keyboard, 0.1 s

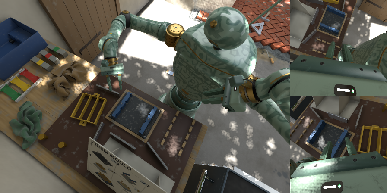R -139 620 337, 11 67 -73, -99 0 -15, 42. L 245 447 207, -54 81 22, 37 0 93, 24. Base. Camera 815, 3 91 42, 100 -3 0

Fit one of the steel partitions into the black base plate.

L> a16 f14 s7 e1
